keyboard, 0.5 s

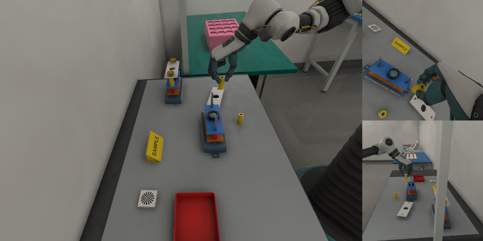R 116 347 588, 0 100 0, -100 0 2, 12, tips 15 31 124, 24 57 125, 6 59 125, -10 43 56, -22 42 51. Base. Camera 538, -5 67 74, 100 7 0

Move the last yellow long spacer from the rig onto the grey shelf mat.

> d81 f74 w43 x12
